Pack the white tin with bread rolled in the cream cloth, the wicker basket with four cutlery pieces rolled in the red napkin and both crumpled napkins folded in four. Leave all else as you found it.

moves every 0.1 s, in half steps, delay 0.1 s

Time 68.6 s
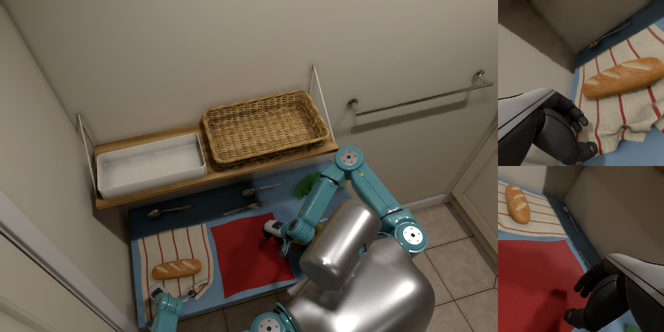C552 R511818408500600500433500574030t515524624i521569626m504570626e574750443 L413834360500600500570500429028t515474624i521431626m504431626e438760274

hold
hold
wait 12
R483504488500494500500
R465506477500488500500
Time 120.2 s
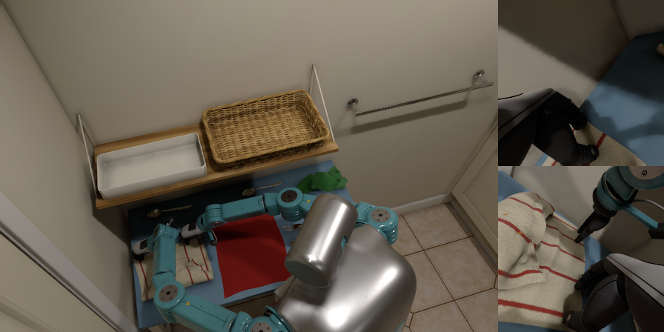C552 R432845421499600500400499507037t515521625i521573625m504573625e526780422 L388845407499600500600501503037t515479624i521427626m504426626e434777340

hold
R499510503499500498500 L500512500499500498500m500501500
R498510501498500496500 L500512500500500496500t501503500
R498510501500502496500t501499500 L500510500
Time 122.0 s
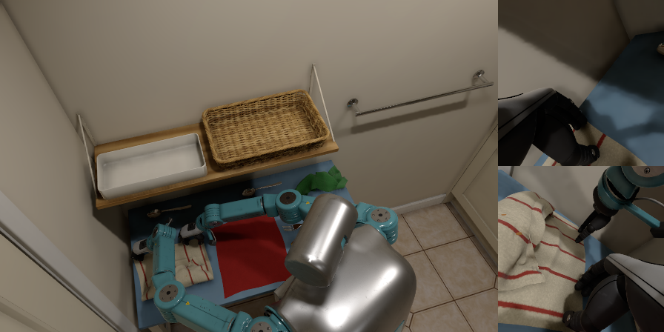C552 R431845421500600500400500507036t516521624i521572626m504572625e526780422 L388845407500600500600500503038t515480624i521427625m504427625e434777340

Ri500502500
Rm500503500 L502512499t500496500i500502500m500501500
Rt499500500i500501500m501501500 Lt500491499i500505499m500503499
R501508502 Lt501487498i500508499m500504499
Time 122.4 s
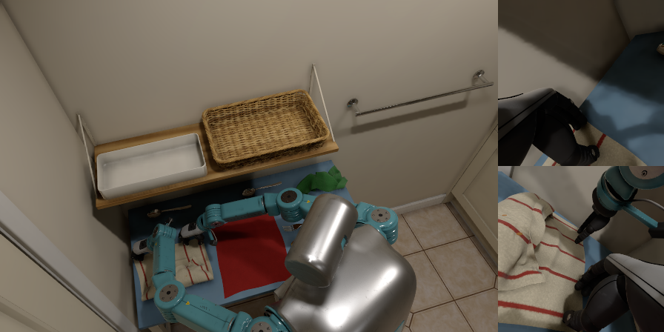C552 R432845421499600500400499507037t515522624i521573626m504574625e526780422 L388845407499600500600501503036t515478624i521427625m504427625e434777340

Rt500501500i500498500m500498500 Lt501486497i500510498m500505499
R499508503t500504499i500496499 Lt501490498i500507499m500504500
Rt500509498i500493498m500497499 L502508499t500498500i500503500
Rt501512498i500492499m500497499 Lt499513503i500491502m500496502
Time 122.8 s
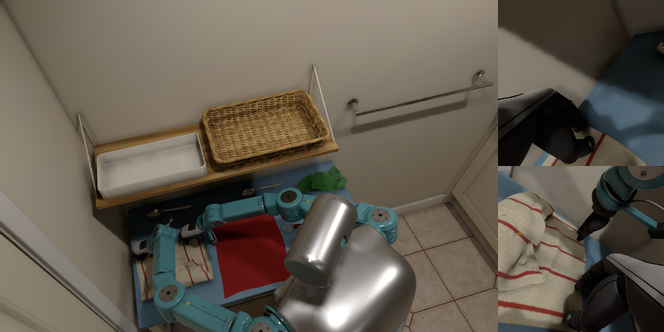C552 R431845421500600500400500507033t515523624i521571625m504572625e526780421 L388846407500600500600500503014t516465622i521437623m504433624e434777340

R498502501i500495499 L498502501500500500500i500489503m500494502
Rt500506499i500496500m500498500 L498502501i500488502m500494502
Rt500504499i500496499m500497500 Lt500508501i501491501m500495501
R500500500 Li501493501m500497501
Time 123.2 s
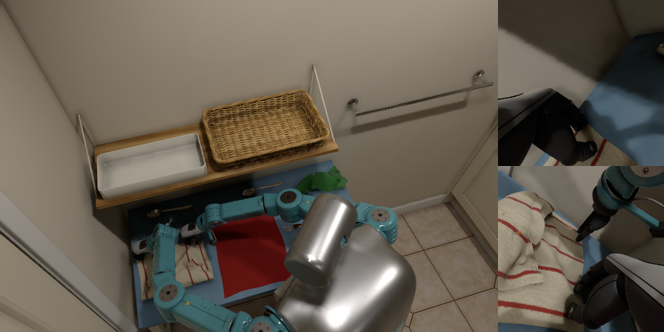C552 R431845421500600500400500508017t516534622i521564624m504569624e525780421 L388845407499600500600501503032t515476624i521428625m504428625e434777340

Rt500503500i500497500m500497500
Li500498501
Rt499490503i500506502m500501501 Lt499502500i500499500
Rt499486502i500510501m500505501 Li500500499m500499500
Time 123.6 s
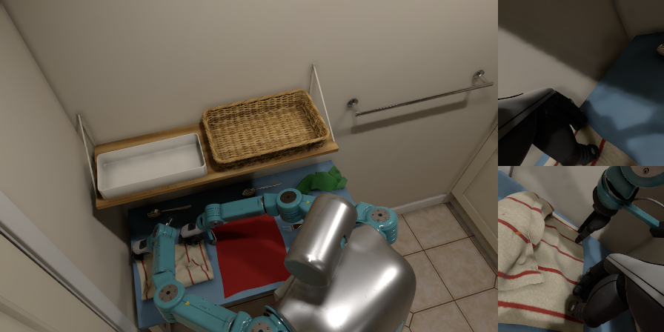C552 R431845421500600500400500507011t516537622i521561624m504565624e525780421 L388845407499600500600501503038t515479624i521425626m504427626e434777340

Rm500505501 Li500501499
Ri500506500
Rt500496500i500502500m500502500 Li500503500m500500501
Rt500498500m500502500 Lt500500501
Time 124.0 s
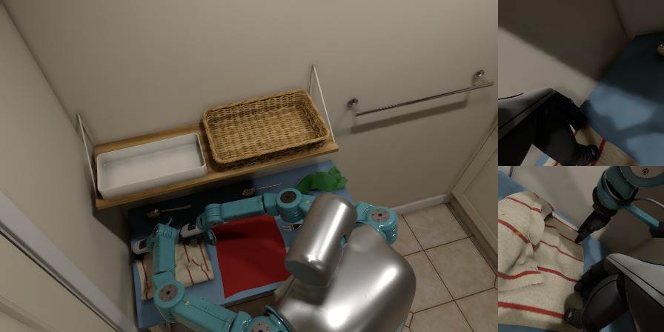C552 R431845421500600500400500508032t515524624i521571625m504570625e525780421 L388845407500600500600500503037t515479624i521426625m504427625e434777340

Rm500502500
Lt500499500
R500504500501500502500 L502508499m500501500
R500508500500500504500m500501501
Rt500500501 L502510499
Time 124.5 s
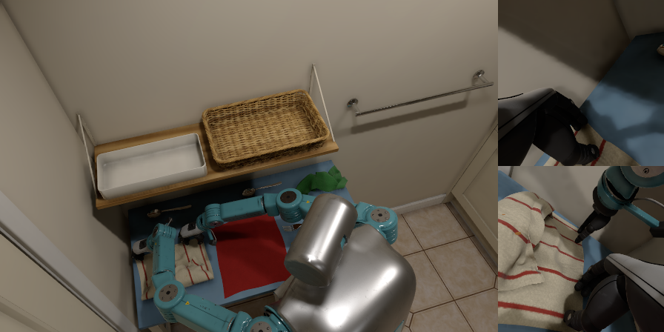C552 R431845421499600500400499507034t515523624i521571625m504571625e526780422 L388845407499600500600501503035t515479625i521428625m504428626e434777340

Lt499499500
R500510500m500499500
hold
R501510502 L499510498498500501500
Rt501500500 Lm500500499
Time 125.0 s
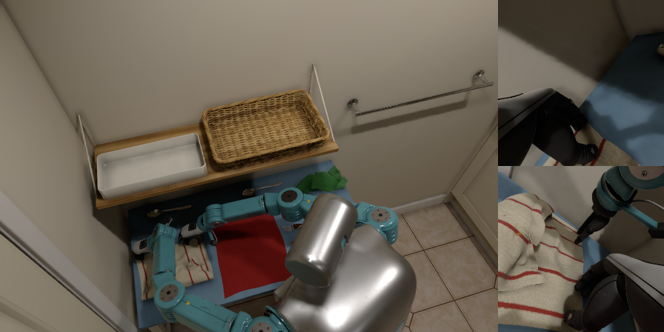C552 R431845421498600500400498507033t514523624i521571625m504571626e526780422 L388845407499600500600501503034t515478625i521428625m504429626e434777340

R499508503t502499500 L499512498
Rt501501500i500498500m500499499 Lt500498500i500502500m500501500
Rt501504499m500498499 L499510498t500495499i500503500m500502500
Rt501509498i500496499m500497499 Lt501490498i500506499m500504499
R498508501t501514497i500494498m500496499 L499510498t501486497i499507498m500505499
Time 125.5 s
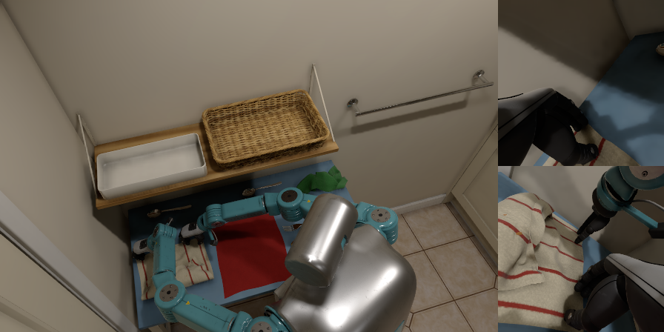C552 R431845421498600500400498507027t515527623i521569625m504569625e526780423 L388845407499600500600501503028t515474624i521432625m504431625e434777340

Rt501514497i500492498m500495499 Lt501488497i499507498m500504499
R498506501t502515496i500491498m500494499
Rt501508498i500494499 L502508499t500499500i500501500m500501500
R501506502t499485504i500507503m500504502 Lt500503502i500499501m500500501
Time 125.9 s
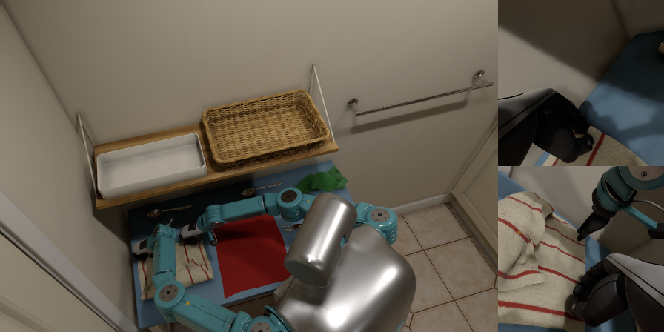C552 R431846421498600500400498507002t517543619i521559622m504562623e526780422 L388846407499600500600501503012t516463621i520438623m504435623e434777340

R501508502t498482505m500507503 Lt500505502i501498501
R500500500m500508503 L498502501500500500500m500500501
Rt499489502i500508501m500506502 L498502501t500502501i500499501m500501501
Rt499490502m500505502
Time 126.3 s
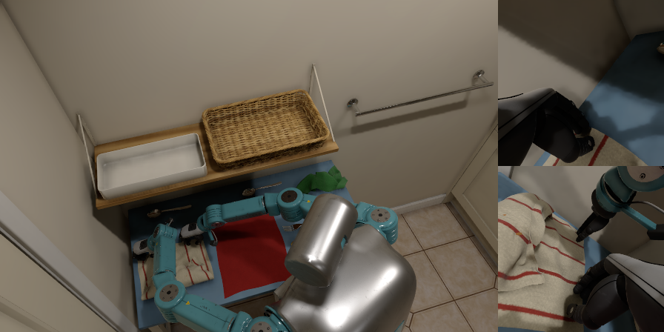C552 R431845421498600500400498507023t515530623i521567625m504568625e526780422 L388845407498600500600502503015t516466623i521436624m504436624e434777340

R501506502t500491501i501503500
Rt500491501i501500500 Lt500499500i500501500m500501500
R501506502t500492501i500499500 Lt499500500
R501504502500500500500t500493501m499503500 L500500500t500502500i500499500m500499500
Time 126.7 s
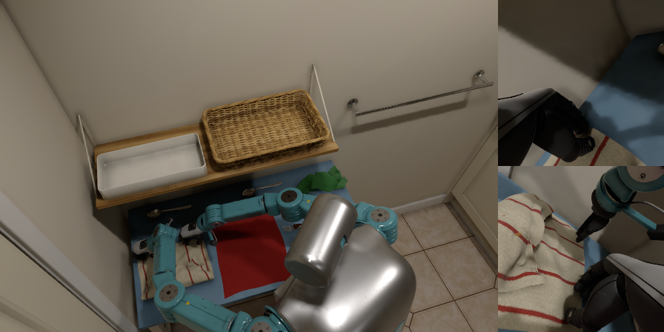C552 R431845421498600500400498507029t515525624i521569625m504569626e526780422 L388845407498600500600502503014t516466623i521437625m504436625e434777340

R503500501t500493501m499504500 L500496500t499505501i500497501m500498501
R504498503501502502500 L502492499499500503500t500507502i500496501m500496501
R503494501t500495501i500501500m501500500 L502492499t500505501
R503494501499500503500t500498500m501498499 L502494499501502502500t500503500
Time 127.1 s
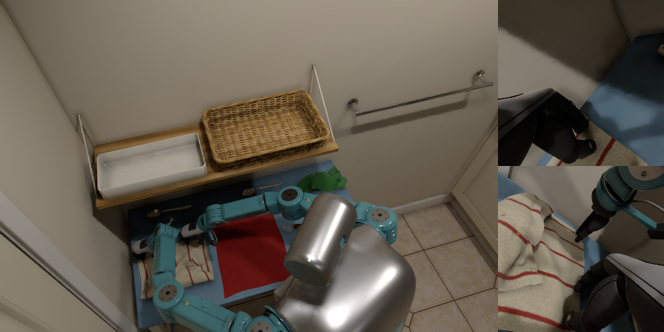C552 R431844421497600500400497508037t515519625i521569625m504572626e527780424 L388844407497600500600503503024t515472625i521433626m504433626e434777340

Rt500502499i500502500m500499499 L502496499t500502500i500499500
R503500501t500504499 Lt500502500i500498500m500499500
R504500498t500502500i500502500m500502500 L502500499t500502500m500498500
Ri500502500 Lt500503500i500497500m500497500
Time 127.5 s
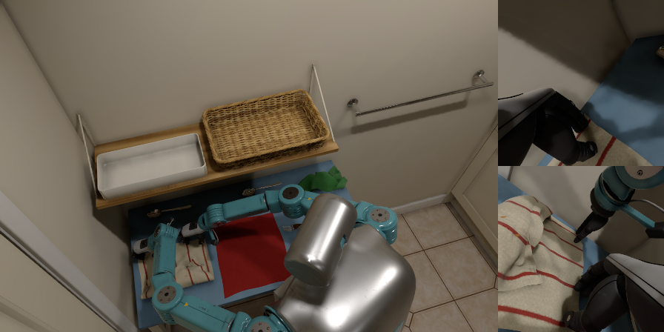C552 R432844421496600500400496508035t515521624i521571625m504571625e528780426 L388843407497600500600503502028t515475624i521432626m504432626e433777339

R503500501t500498500i500503500m500503500 L504502500t500502500i500498500
Lt500504500i500496500m500496500
R503500501t500498500i500502500m500502500 L504500500t500502500i500498500m500498500
Ri500502500 Lt500505500i500496500m500496500
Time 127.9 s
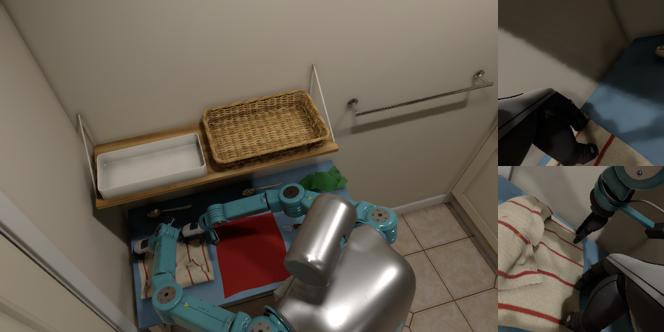C552 R432844421496600500400496508040t515519624i521574625m504575625e528780427 L389844407497600500600503502035t515478624i521428626m504427626e433777338

Li500497500
R501502502
hold
hold
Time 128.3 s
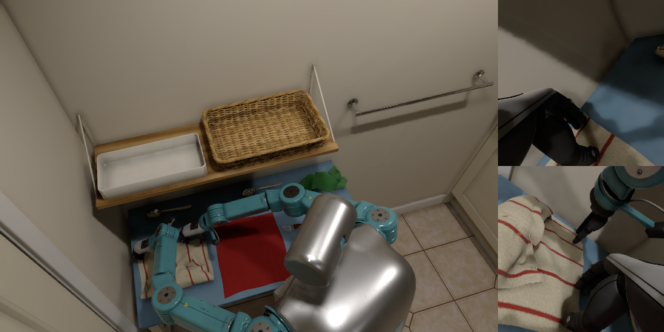C552 R433844421496600500400496508042t515519625i521575625m504575625e529780427 L389843407497600500600503502042t515482624i521425626m504425626e433777338

hold
R501500497 L500502500
L499502503
R501500497502500499500 L499502503
R501500497 L496502502498498501500
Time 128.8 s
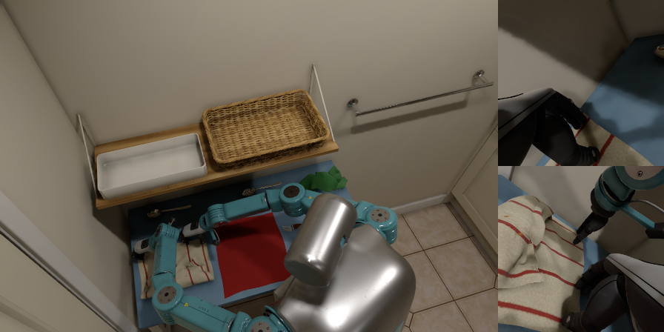C552 R433844421496600500400496508042t515519625i521575625m504575625e529780427 L389844407497600500600503502042t515482624i521425626m504425626e433777339

L496504502
R501502497
hold
L498500501
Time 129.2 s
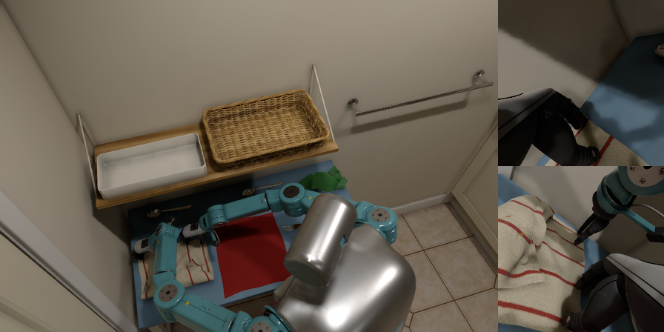C552 R433844420497600501400497508042t515519625i521575625m504575625e529780427 L389844408497600499600503503042t515482624i521425626m504425626e434777340

hold
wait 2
R500502500 L500502500
R500504500 L500506500
R500506500 L500510500
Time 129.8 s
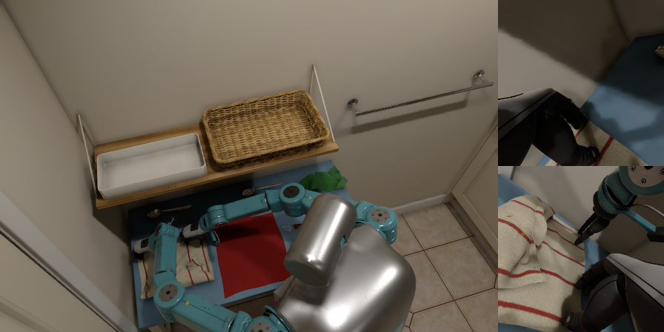C552 R433844420497600501400497508042t515519625i521575625m504575625e529780427 L389844408497600499600503503042t515482624i521425626m504425626e434777340

R500508500 L500510500
R500510500 L500512500
L499512498t501500500
R499512503t501499500
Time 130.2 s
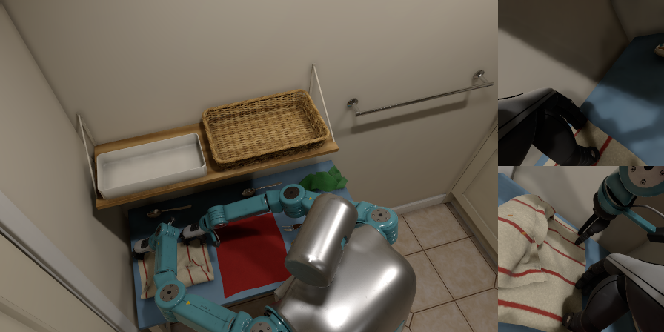C552 R433845420497600501400497508041t514519624i521575625m504575625e528780426 L389845408497600500600503503041t514481624i521425626m504425626e434778341

L499512498
R501510502501500502500 Lt502501501
R500510500
Rt501499500 L499514498
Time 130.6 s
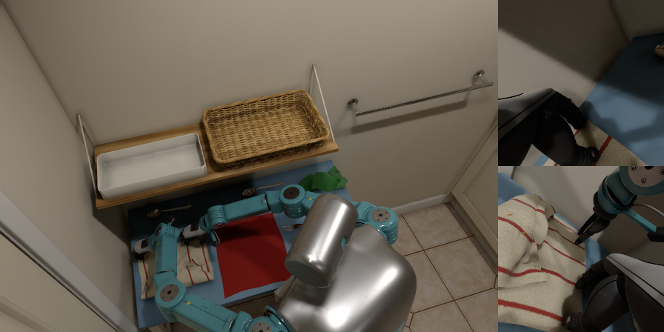C552 R433845420496600501400496508041t515519624i521575625m504575625e529780426 L389845408497600500600503503041t514481624i521425626m504425626e434778341

L499512498
Rt501504500i500495500m500495500 Lt501495500i500506500m500506500
R496510502
Ri500495500m500495500 L501512497499500503500t501495500i500506500m500506500
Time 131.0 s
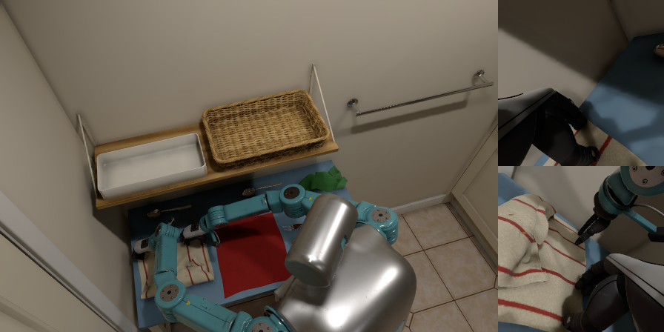C552 R433845420496600501400496508037t514519624i521572625m504571625e528780426 L389845408497600500600503503035t514480624i521429626m504429626e434778341

Rt501504500i500495500m500495500 Lt501495500i500506500m500506500
R496510502t501504500i500495500m500495500 L499512498t501495500i500506500m500506500
R495510503t501505500i500495500m500495500 Lt501494500i500506500m500506500
Ri500495500m500495500 L499514498t501494500i500506500m500506500
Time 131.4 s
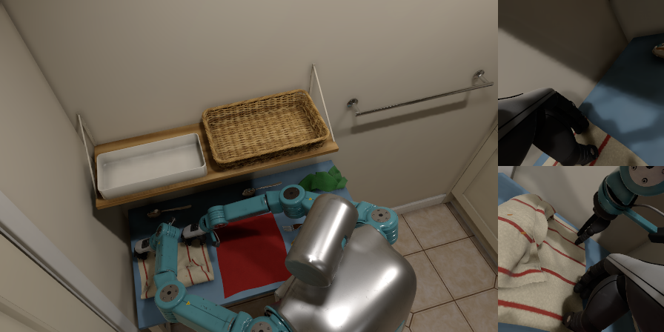C552 R433845420496600501400496508030t515520624i521566625m504565625e528780425 L389845408497600500600503503026t514478625i521437626m504436626e434778340

R496510500t500505500i500495500m500495500 Lt502493500i500506500m500506500
R494510501t500505500i500495500m500495500 L498512496t502492499i500507499m500506499
Rt500506500i500495500m500495500 L498512496t502491499i500507499m500506499
Rt501506500i500495500m500495500 L498514496i500506500m500506500
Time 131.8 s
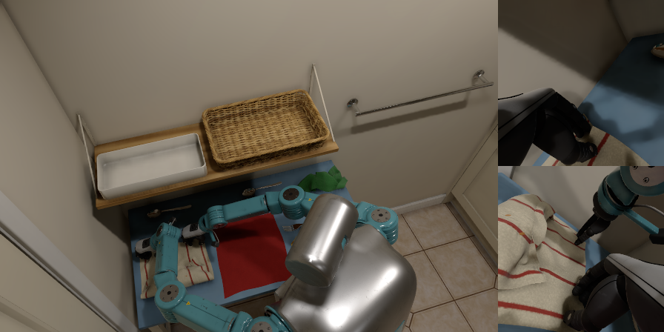C552 R432845420496600501400496508022t514523625i521560626m504559625e528780425 L390845408497600500600503503014t514473625i521445625m504444625e434778340

R496510502t501507500i500495500m500495500 Lt501493500i500504500m500505500
Rt501507500i500494500m500495500 L499512498t501494500i500505500m500505500
R495512503t500507500i500494500m500495500 Lt501494500i500505499m500506500
R495512503t500507500i500494500m500495500 L499514498t501493500i500505499
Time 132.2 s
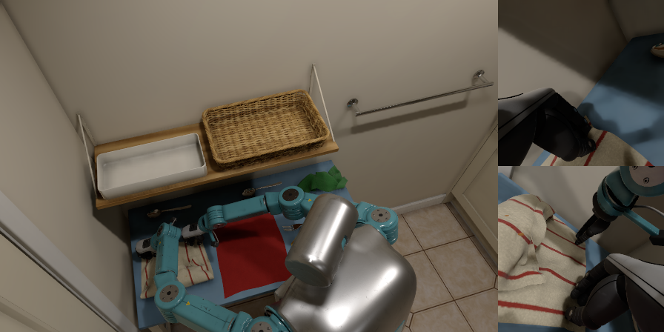C552 R432845420496600501400496508010t515528625i521553626m504553625e527780424 L390845408496600500600504503003t515468625i521450625m504450626e434778340

Rt500508500i500494499m500495500 Lt501492499
R496510502t500508500m500495500 Lt500491499
Rt501509499i500497499 L498514496t502482494i499509496m501506496
Rt501509499 Lt504468487i497518491m501511494
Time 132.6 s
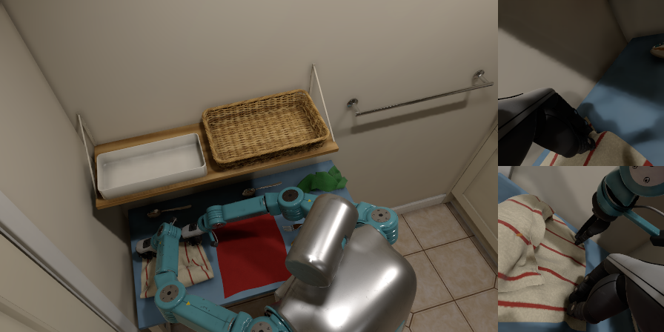C552 R431845420496600501400496508000t515535625i521548625m504547626e527780423 L390845408496600500600504503000t515466626i521452625m504452626e434778340

Rt501508500 Lt506458478i496525486m501515491
Rt500508500
Rt501509499 Lm501511493
Rt501512496i499494498m500497498 L499512498
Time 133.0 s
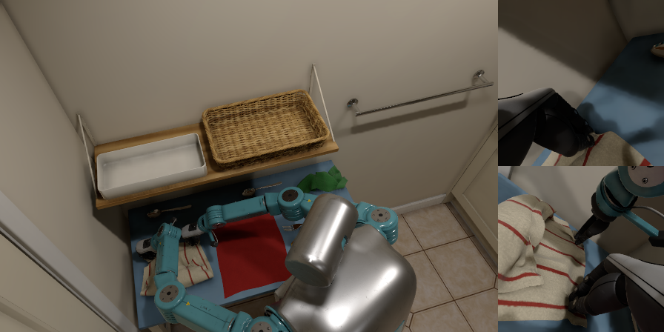C552 R431845420496600501400496508000t514539626i522549625m504547626e527780423 L390845408496600500600504503000t516463625i522452625m504456624e434778340

Rt503528489i498484493m501492495
Rt505539480i496476487m501488492
Rt507541478i496474485m501487492
hold
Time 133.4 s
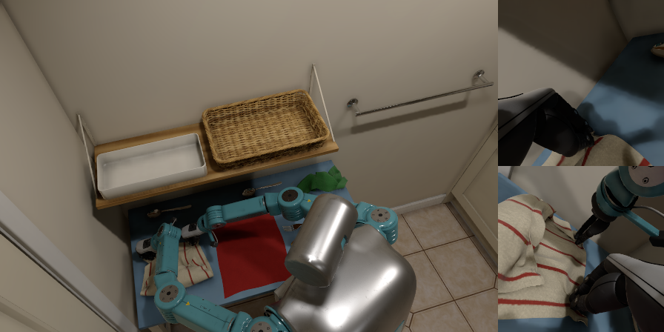C552 R431845420496600501400496508000t513544625i521547625m505546625e527780423 L390845408496600500600504503000t515463624i522452625m504456624e434778340

Rt507539478
hold
hold
hold
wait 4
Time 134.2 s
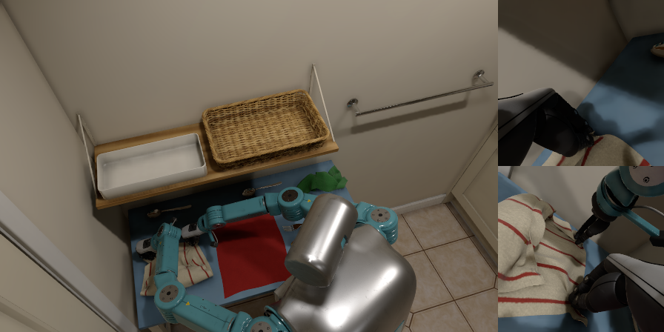C552 R431845420496600501400496508000t513546624i522547625m505546625e527781423 L390845408496600500600504503000t515463624i522452625m504456624e434778340

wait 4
R501504502 L499508498
R500500500 L499502498t505462480
R500496500499500498500 L499498498
R500490500 L501492497
R501486497 L501486497
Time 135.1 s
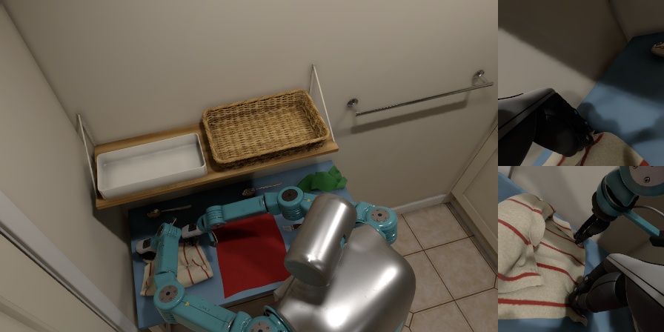C552 R431844420496600501400496508000t513546624i522547625m505547625e527780424 L390845408496600500600504503000t515462624i522452625m504455624e434777339

R500484496m501487492 L500484496499500498500
R500484496 L502482495
R502482495 L503480494
R502478492 L502480492503500501500
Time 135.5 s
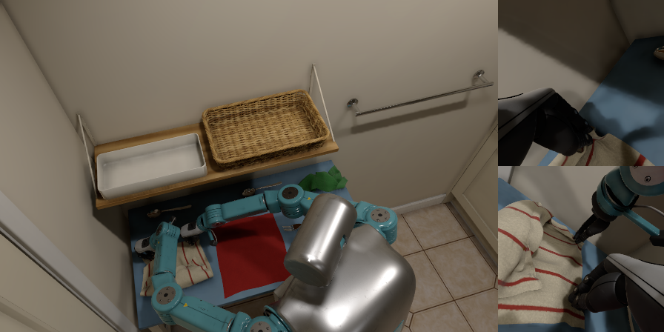C552 R431840419496600501400496508000t513546624i522547624m504546625e527778426 L391840406497600499600503503000t514460624i522452625m504454625e432776337

R502476490503498501500t502497500i499504501m500504500 L503478489
R501478486505494502500 L502476487505500502500
R505478484507492501500 L504476486505500502500
R505478484508492502500t502512496i499492497m500498499 L505478484508500502500
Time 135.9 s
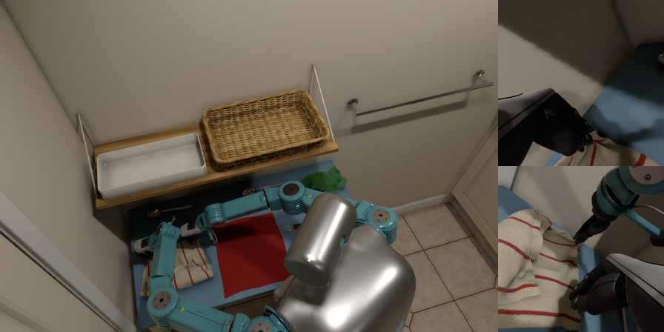C552 R432835417496600504400495504000t514543624i521551626m504550625e528776428 L391836404496600503600504503000t514460624i522451625m504454625e430774332

R504480482508492502500t502513495m500497498 L504478482508500502500
R506482481508490502500t501506498i500496499m500499500e504498507 L504480482508500502500
R507482483508490502500t501500499i500499499m500501500e504500507 L505482484508500502500
R505482484508492502500i500499499e504498507 L505484484508500502500
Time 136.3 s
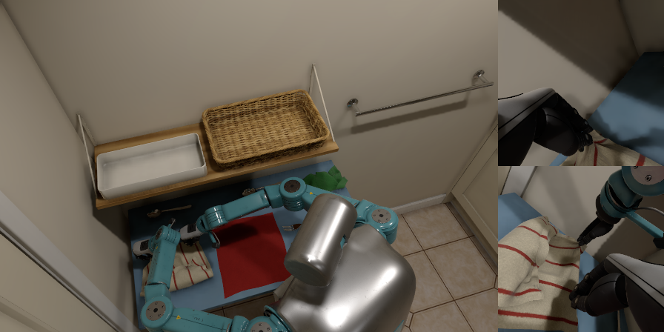C552 R432832414493599509400493498000t513544624i522551626m503550625e529774430 L392832401494599508600506503000t514460624i522451625m504454625e427772325

R503484485508492502500t501500499i500500499 L505486484506500503500
R502490490t501502499 L502492490
Rt501504499i500501500m500499500 L501496497
Rm501499500
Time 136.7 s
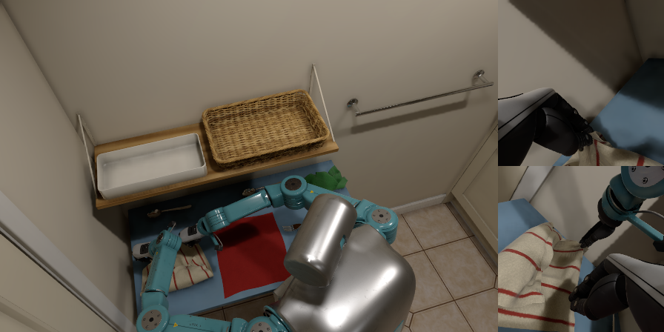C552 R433829411491599513401492494000t513541624i522548625m503551625e529773431 L393829399492599512600508503000t514460624i522451625m504454625e426772321

hold
Rt502504499i501502501 L500502500502500499500
Rt501503499
L500500500500500500500
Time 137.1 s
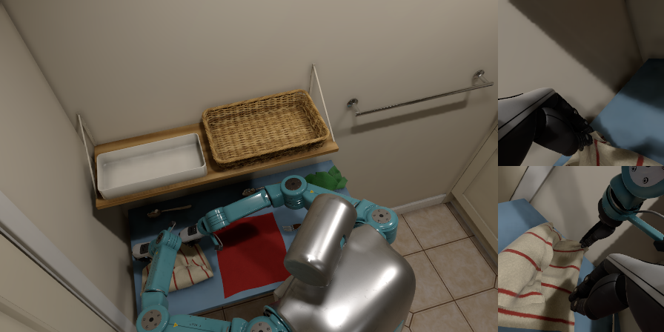C552 R433829411492599513400492494000t513541624i522549625m504550625e529774431 L393829399492599513600507503000t514460624i522452625m504453625e426772321

Rt501503499i500501500
hold
hold
Ri500501500
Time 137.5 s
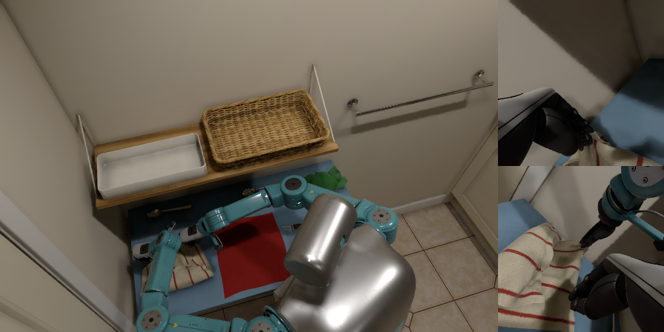C552 R433829411492599513400492494000t513541624i522549625m504550625e529774431 L393829399492599513600507503000t514460624i522452625m504453625e426772321

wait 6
Ri501502500
hold
hold
R495502507497502504500t500502499i501504501 L500506504
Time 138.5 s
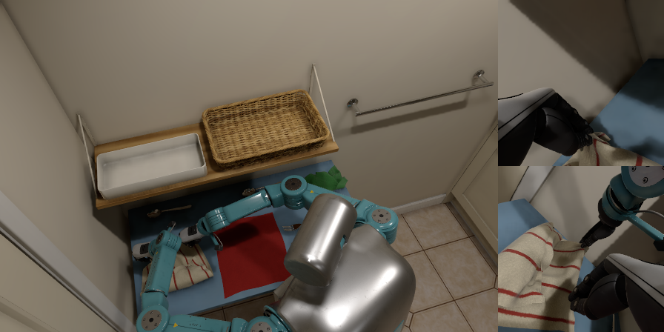C552 R433829411492599513400492494000t513541624i522548625m504550625e529774431 L393829399492599513600507503000t514460624i522452625m503453625e426772321

R489504513495502507500t500500499i501506502m500501500 L500512509497500499500
R486506517491502509500t500492500i501511501m500507500 L499516512e504498520
R485506515490504510500t500496500i501507501m500503500 L498516513495500498500e505498522
R485508515490504512500t500492500i500509500m500507500 L498514513
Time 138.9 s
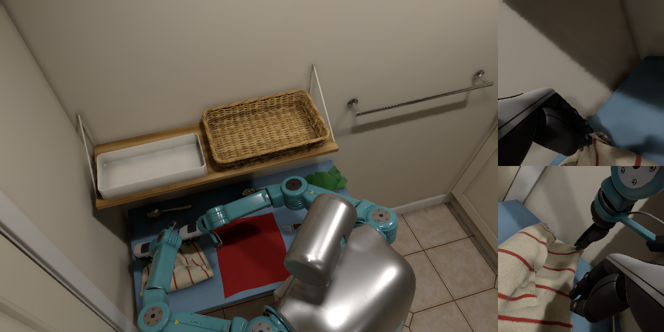C552 R430830414486599508401486496004t513536624i523556626m504555625e530776431 L393832401493599510600507503000t514460624i522452625m503453625e427772325

R484512517490504512500t501497500i499504500m500504500 L499516512495500498500
R484512517492502511500t501493500i499508499m500509500 L499516512
R486514517491502509500t501497500i499503499m500504500 L498516510495500498500
R488514516495502507500t501493501i499507500m500507500 L498516510495500498500
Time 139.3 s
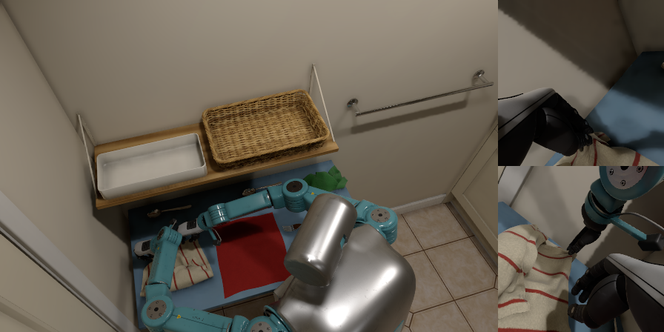C552 R427832417479598502402479499017t514531624i522563625m504562625e531779430 L392835403494600507600506503000t514460624i522452625m503453625e429773329

R488516516497502506500t501497501i499503500m500503500 L498514510495500498500
R490516512t501492500i499507500m500508500 L500514509
R491518509t501499500i500501500m500502500 L499512507497500499500
R493518508t500494500i500506500m500506500 L499510507495500498500
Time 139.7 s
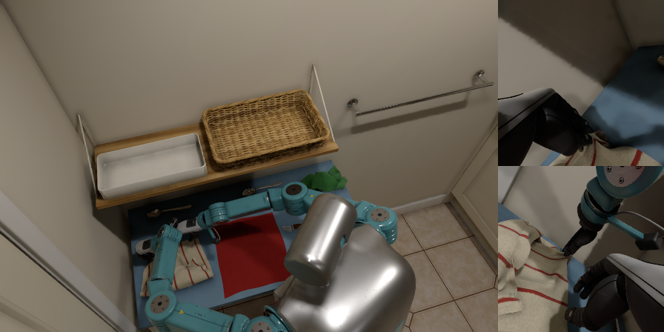C552 R425836420476597500403476500029t515525624i521569626m504569625e530781428 L392838405495600504600505503000t514460624i522452625m503453625e430775333

R495520507t500498500i500502500m500503500 L500508504
R497518506t500493500i500507500m500508500 L500506504497500499500
R497516504t500498500i500501500m500502500 L499506503497500499500
R497516504t500494500i500506500m500506500 L501506502497500499500
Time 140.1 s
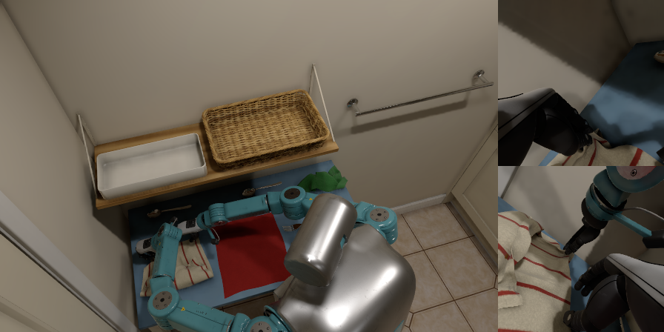C552 R424839421476597500403476500040t515520624i521574626m504575625e529783425 L392840406496600501600504503000t514460624i522452625m503453625e431775335

R497516504m500504500 L501504502497500499500
R499510503
hold
hold
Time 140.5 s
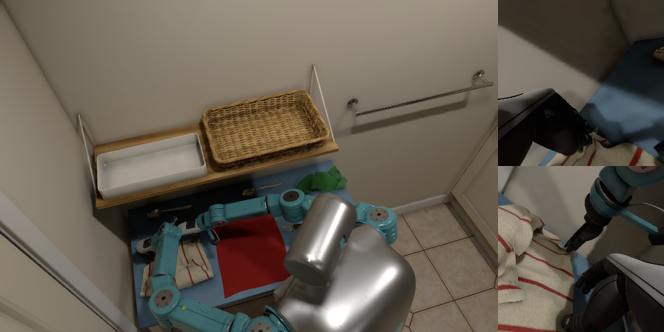C552 R423842422476597500403476500048t515516624i521578626m504579625e528784424 L392840406496600500600504503000t514460624i522452625m503453625e432776336

L500500500
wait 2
R500500500
R500502500
R500506500
R499506498
R500506500
R500506500
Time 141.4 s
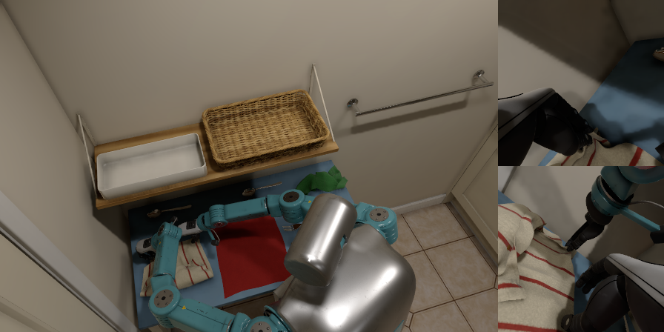C552 R423843421476597500403476500048t515516624i521578626m504579625e528784423 L392840406496600500600504503000t514460624i522452625m503453625e432776336

R500506500499502498500
R500506500
R500500500500500500500
hold
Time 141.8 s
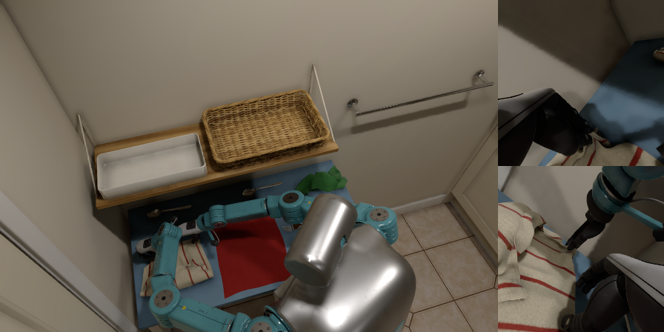C552 R423843422477597500403477501048t514516624i521578626m504579625e528784422 L392840406496600500600504503000t514460624i522452625m503453625e432776336

Rt501499501
Rt501499500
Rt501499500
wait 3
R500502500
R500504500
hold
R506504499
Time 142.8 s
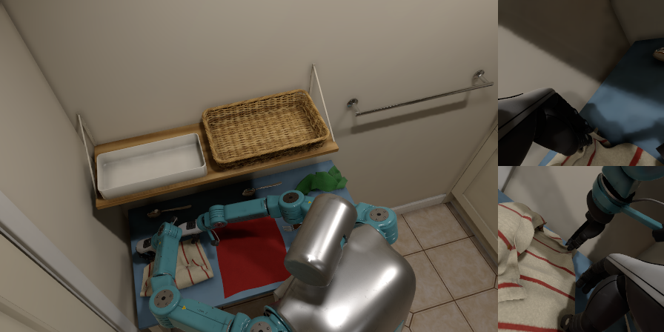C552 R423843422476597500403476501048t515516624i521578626m504579625e528785423 L392840406496600500600504503000t514460624i522452625m503453625e432776336

R513504500
R518504499
R518502499t500497501
R517504498
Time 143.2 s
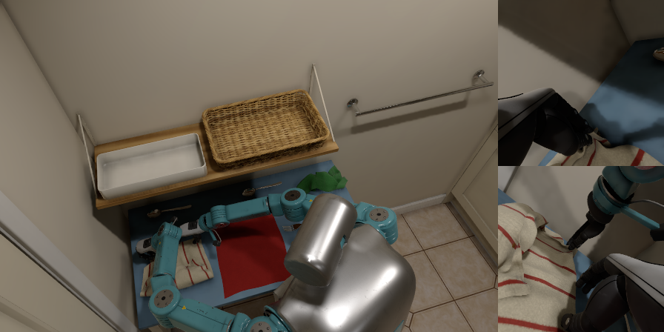C552 R426843421476597500403476501047t515517624i521578626m504579625e531785427 L392840406496600500600503503000t514460624i522452625m503453625e432776336

R518504499
R520504499
R518504499t500496500
R511504499
